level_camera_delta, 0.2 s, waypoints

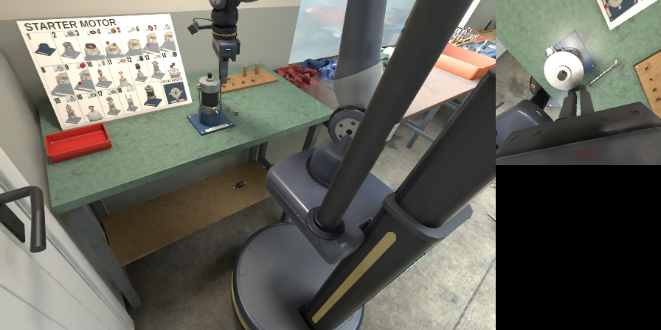R -46 349 757, 0 100 0, -28 0 96, 10. Base. Camera 1353, 6 69 72, 100 -9 0

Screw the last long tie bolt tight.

R500500499500521500497 B500500500
